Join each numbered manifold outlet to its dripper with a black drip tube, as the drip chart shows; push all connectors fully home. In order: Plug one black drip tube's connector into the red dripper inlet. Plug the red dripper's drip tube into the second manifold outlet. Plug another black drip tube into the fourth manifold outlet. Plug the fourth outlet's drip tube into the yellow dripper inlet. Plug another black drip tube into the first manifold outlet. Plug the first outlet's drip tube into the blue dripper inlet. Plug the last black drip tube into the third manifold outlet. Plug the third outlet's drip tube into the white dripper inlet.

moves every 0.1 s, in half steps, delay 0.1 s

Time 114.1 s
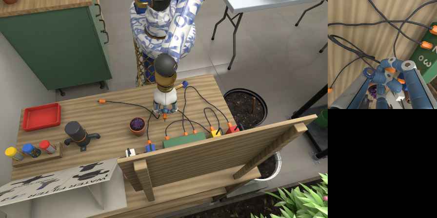C558 R504681356500600491506491401012t500528601i507500640m493500639e529573424

R530542453497484499500
R517534459
R508522466
R502510480
hold
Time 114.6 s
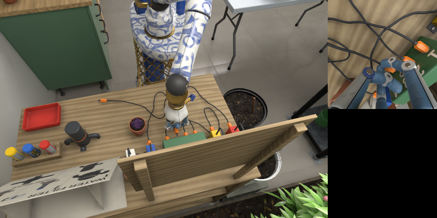C558 R513690344502600491522490403012t500528600i507500640m493500640e530583416

hold
R498500501
hold
hold
R500496492497494499500
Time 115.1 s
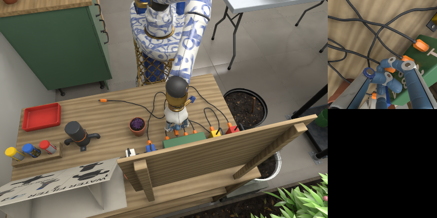C558 R513691343502599490522490403012t500528601i507500640m493500640e530584415

R497492484496490499500
R495496483
R496504487
R496508489
R496508489
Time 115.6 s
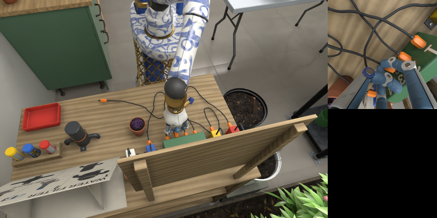C558 R512691340503599488526488404012t500528600i507500640m493500640e528585414

R499504490
R501502491497500499500
R505498488488500495500
R507496487479500494500e495478512
R505494490482500497500
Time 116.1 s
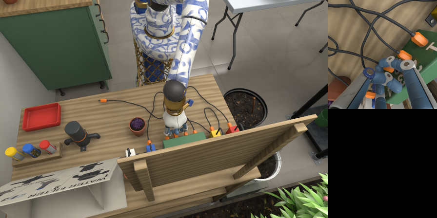C558 R512692338504599486526485405014t500528601i507496638m493495638e527585413

Rt500500499
hold
hold
R497500505t500500501
R497500518t500500502
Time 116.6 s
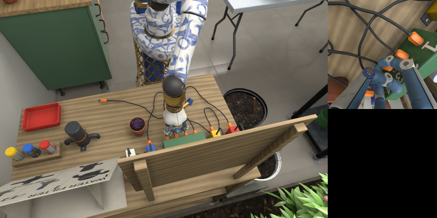C558 R512691338506598479526478406015t500528599i507494638m493493637e527583415

R498502521504500501500
R500502521509500501500
R500504515507500502500
R501504510504500501500
R499500504504500501500
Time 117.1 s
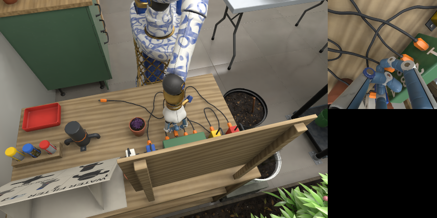C558 R512692343505598482526481405012t500528601i507499639m493499639e528581416

hold
R500500500
hold
hold
hold
R501492491500498500500
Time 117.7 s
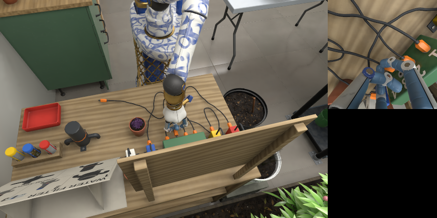C558 R512692343504599484526483405012t500528601i507499640m493499639e528582416

R502484485497496499500
R500492485
R498502486
R498506488
R499506490
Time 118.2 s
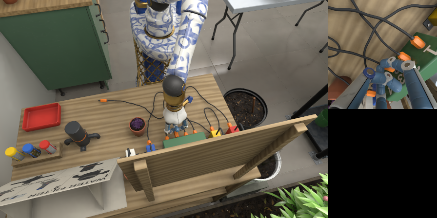C558 R512691340505598483528482406012t500528601i507500640m493499639e527582415

R500504492
R501502491
R503498489495500497500
R505496488491500497500
R503496491491500499500
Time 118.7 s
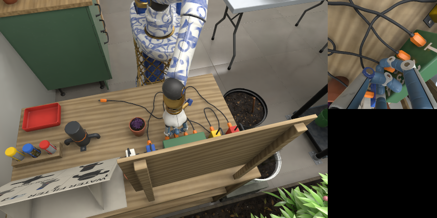C558 R512692338506598482528481406013t500528601i507498639m493497639e527584414

hold
hold
R501498496
hold
R503498491496500499500
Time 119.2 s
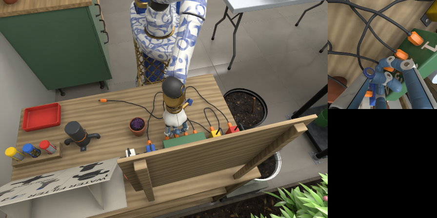C558 R512691337506598479528478406013t500528601i507497639m493496638e526583414

R504498486491500499500
R504500480489500497500
R505500475491500497500
R506500473
R506502477t500500501
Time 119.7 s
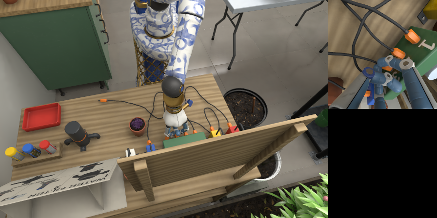C558 R513691335508596473527472408016t500528601i508493637m493492637e525582414

R506502477
R506502477
Rt500500498
R504502484t500498498
R500500494
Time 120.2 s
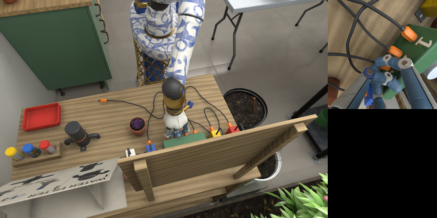C558 R513691333508596473527472408022t500528601i507488635m493488635e525583413

R500500506t500500499
R498498513
R497498518498500501500t500501500i486507494m515506494e504488511
R498498513t500501501i485502492m515501491
Rt500501502i485499491
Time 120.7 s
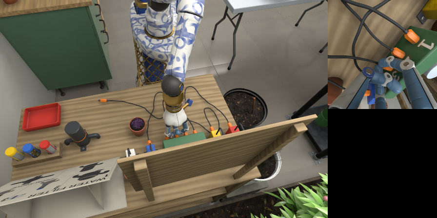C558 R513691336508596472527471408013t500527600i507497639m493496638e524580415

R499500504t500501503
hold
hold
hold
Rt500499497i508505501m492505501
R499498504i507504499m493504499
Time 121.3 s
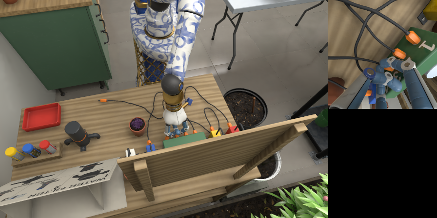C558 R513691337508596472527471408013t500529603i507499639m492498639e525580416

Rt500500499i507504499m493504499
Ri511507503m490507503
Rt500500501i511509506m490510506
R500500500t500500501i506507505m495507505
Ri502504504m499504504
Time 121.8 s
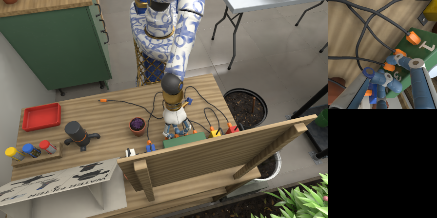C558 R513691337508596472527471408033t500528601i521509643m479509642e525580416

Ri500502503m500502503
Rt500500498
Ri500502503
Ri500502503
Ri501502503
R501496502i502501501
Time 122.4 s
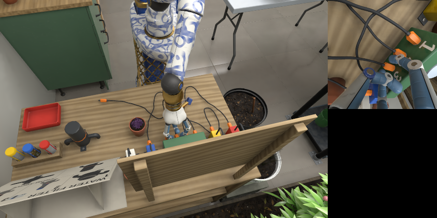C558 R513691337508596472527471408035t500528600i521513648m478512646e525580416

R500478506t500500501i502500498
R493458513500502500500t500500502i504499498
R473448527498516501500t500500502i500499497
R452452540497532499500i499499499
R436468549497546499500
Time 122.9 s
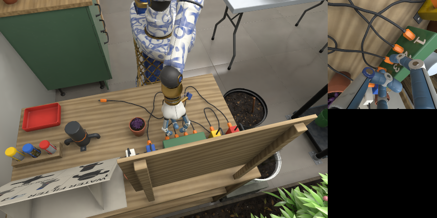C558 R510683340507595471522470407037t500528602i523513646m479512646e524574421

R424482553496556501500i499500501
R420490554496558501500e513480527
R418492554494560502500
R418494553495560504500
R417496551497560505500m500501501
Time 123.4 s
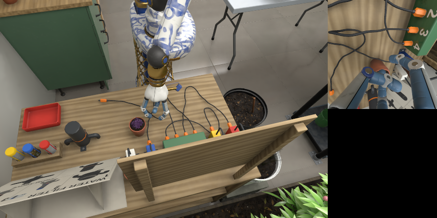C558 R490678354492594466476465409036t500528602i522512647m479512646e524566430

R417500551497560505500
R417500551497560505500
R415502551497560505500
R417506549498558507500e532540475
R416512547498558507500e531550465
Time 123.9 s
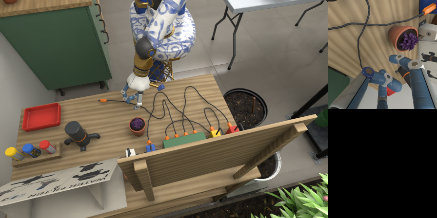C558 R467677368472592473433461437036t500528602i522512647m478513647e529568430

R415516545498560507500
R414520546499560509500
R417526544500558508500
R428530539500552506500
R439534533499542504500
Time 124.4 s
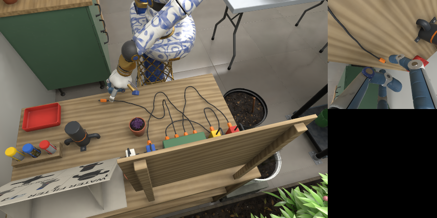C558 R444682380457590491412456481036t500528602i522512647m478513647e533583418

R459536523499528504500
R479536513501516502500
R493522504
hold
hold
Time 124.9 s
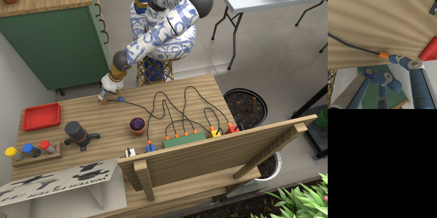C558 R434690386454589501411454502036t500528602i522512647m478513647e529594409

hold
R501516497500498500500
R501530497
R501534496501498502500e496520489
R501532497e495518489
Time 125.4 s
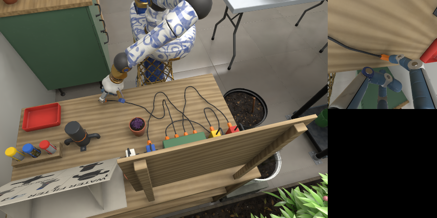C558 R434693386454589501411454501036t500528602i522512647m478513647e529595408

R500528500500498500500e493512492
R500520500e494508494
R500510500
hold
hold
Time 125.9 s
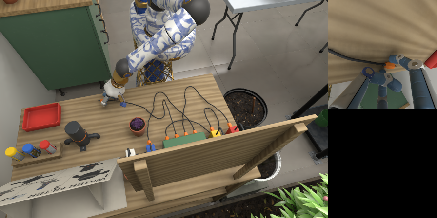C558 R434700385453588501412453500036t500528602i522512647m478513647e528598406

R500500500
Ri492495500m508495500
Ri486492494m514492494
Ri485491492m515491492
Ri485491491m515491491
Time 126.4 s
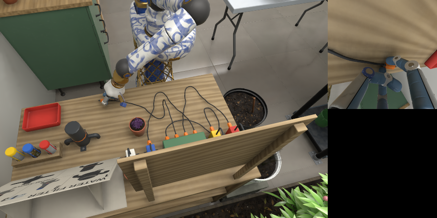C558 R434700385453588500412453500021t500528602i512507644m488507644e527598406

Ri486492490m514492490
Ri486494489m514493489
Ri486497491m514496491
Rt500500498m513499492
Ri487500493
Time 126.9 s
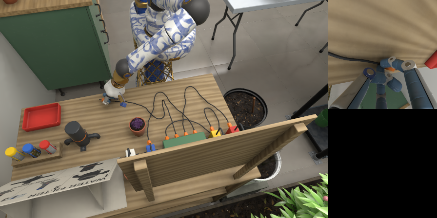C558 R434700385453588500412453500012t500528602i508499639m493499639e527598406

hold
hold
R500500500499500490500
R498498501499500477500
R497498499499500471500
R497498499499500469500
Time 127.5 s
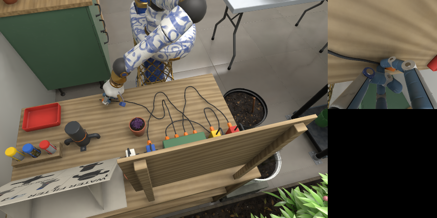C558 R434700385460592500408460500012t500528600i507499639m493500639e522595405

R497498499498500467500
R496498499498500465500
R496498499496500466500
R496494501494500468500
R498478501494500479500e463480509
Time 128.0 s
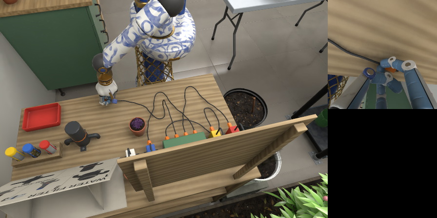C558 R434700385489599499401489500012t500528600i507500639m493500639e504589404

R501456497491496492500e491470518
R509438489492482500500e515456529
R514426477494466506500
R518432465494454506500
R522442457492444502500
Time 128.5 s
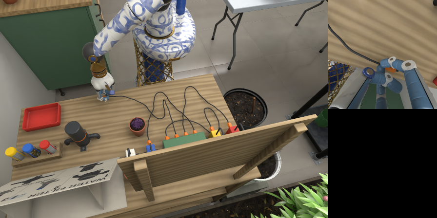C558 R436687383496600492401495487012t500528600i507500639m493500639e502579410

R524456449493440498500
R527472444493442498500
R529486439493442498500e489500499
R532496436492442496500e486510490
R532502434492442496500e481516485
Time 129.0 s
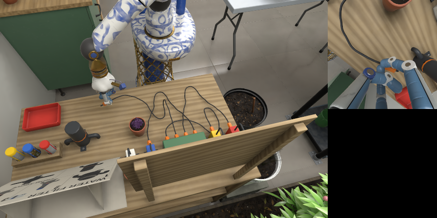C558 R443677368503599486422493438012t500528600i507500639m493500639e501574415

R533504429492440494500e478522482
R535504431494440494500
R537502430494442494500
R538496432494442495500
R540494433495442497500
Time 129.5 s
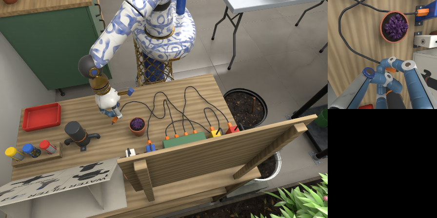C558 R453678350515598486465492406012t500528600i507500639m493500639e496580410

R539500438496444499500
R537510445496446499500
R525534459497456499500
R515556474497470499500
R507558483497486499500
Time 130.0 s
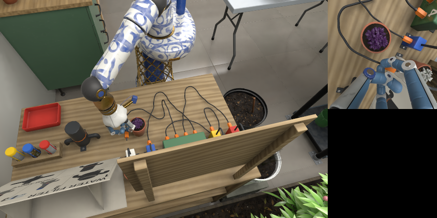C558 R463681335521598494515491402012t500528600i507500639m493500639e491592403

R503544491
R501524496
hold
hold
hold
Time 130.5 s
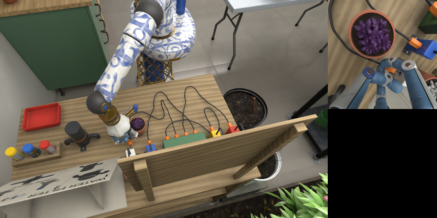C558 R464691332522597495522490403012t500528600i507500639m493500639e489599400

R500500494497500499500
R498500488
R498504488
R498508488498500501500
R499508490
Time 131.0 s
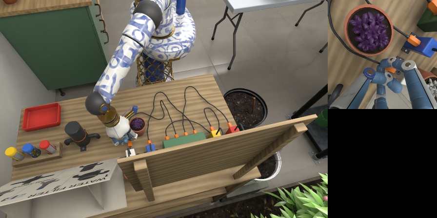C558 R464691330523597494521489403012t500528600i507500639m493500639e488600399

R499508490
R500506492
R501500491497500499500
R503494491489502497500e508486504
R506490492480504496500
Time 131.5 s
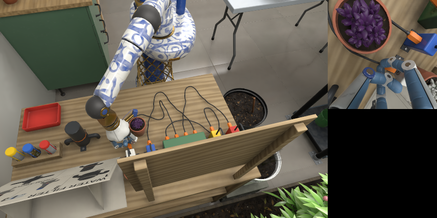C558 R464693328523597493522488403012t500528600i507499639m493499639e487603399

R504490492484504496500
Rt500500502
Rt500500499
hold
hold
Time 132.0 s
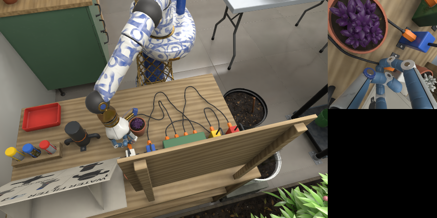C558 R464692327525595484519479404013t500528601i507497638m493497638e488598400

hold
R506500492496500499500t500500501
R509498487491500499500
R509498481489502497500
R509498474489502497500
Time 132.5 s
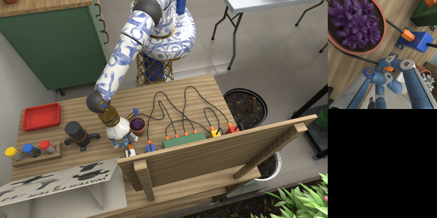C558 R465692326526595480519475405015t500528600i507495638m492495637e488598400

R508500472
R509502474
R507502477
R508502479t500499499
hold
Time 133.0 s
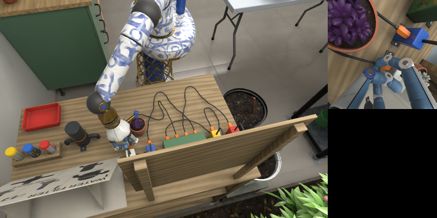C558 R466692323526594477518472406021t500528600i508489635m493488634e487599400

hold
R505500494t500500501
R502498506t500501501
R500498515
R501498516
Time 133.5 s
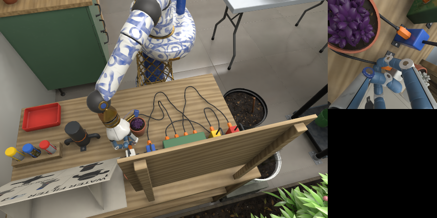C558 R466691324526594477518472406016t500528600i507493637m492492637e488597400

R502498512
R502498506
R501500504
hold
hold
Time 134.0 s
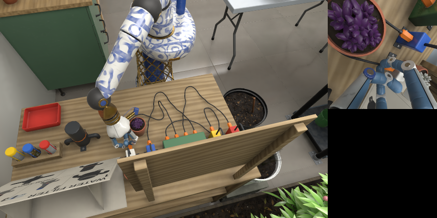C558 R465691326526594476518471406012t500528600i506500639m492499639e488595402

hold
Ri508505501m493504499
Rt500500501i507504499
R500498500i507504499m493504499
Rt500500501i510506502m490506502
Rt500500501i512508506m490509506
Ri506506505m496506505
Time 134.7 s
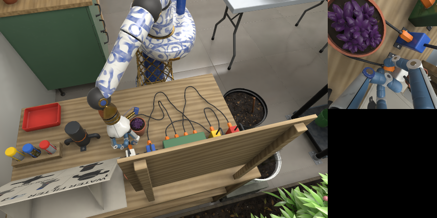C558 R465691326527594477518471406024t500528601i514505639m484504638e488594402

Rt500500499i501503504m500503504
Rt500499498i500502503m501502503
Rm500502503
hold
Ri500500501
Rt500501501
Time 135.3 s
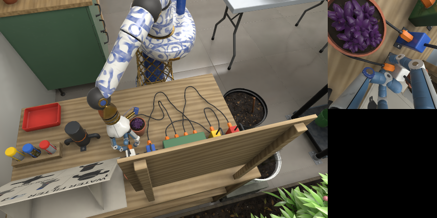C558 R465691327527594477518471406035t500527600i522512646m479512646e488594402

R501496502t500489522i495497501m505497501
R500480506t500454544i500501500m499500500
R499460509t500444540i506504500m494503500
R496438514501500504500t500457521i512507500m488507500
R496426520505500509500t500474505i515508500m485509500e528454523
R497416532509498514500t500480501i515509500m484509500e538450528
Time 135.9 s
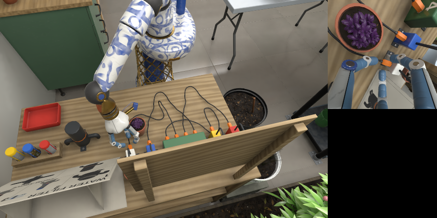C558 R465683328525594477518472406039t500475645i525515647m475515647e489589404

R493418546511496515500t500480500i516509500m484509500e538446534
R488436569512498517500t500479500i516509500m485509500e536442541
R482460585510498518500e536440548
R483474593510498518500e534444550
R483480595509500516500e530450549
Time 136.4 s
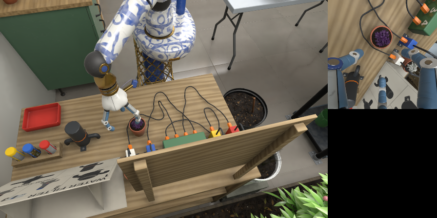C558 R462666344512598483523481404095t500445647i548528647m452528647e498573415

R483484587510500514500
R484486576511498509500
R488490556
R492492540507500502500
R494496523
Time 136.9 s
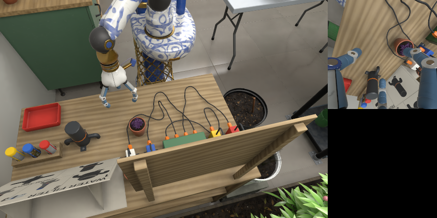C558 R457661365503599489525489404099t500442646i550529647m450529647e503562427

hold
hold
hold
hold
hold
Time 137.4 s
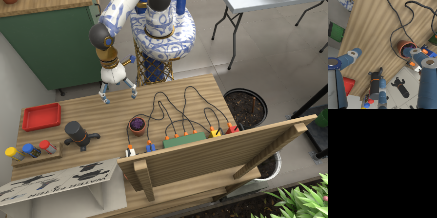C558 R456661368502600491524491403099t500442646i550529647m450529647e503561428

hold
hold
hold
hold
hold
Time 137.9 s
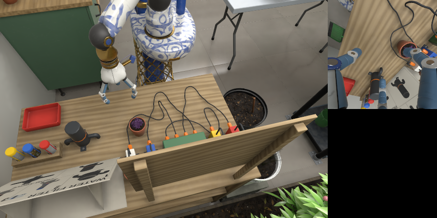C558 R456661368502600492524491403099t500442646i550529647m450529647e503561428

hold
hold
hold
hold
hold
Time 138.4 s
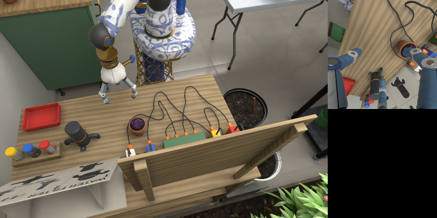C558 R456661368502600492524491403099t500442646i550529647m450529647e503561428

done
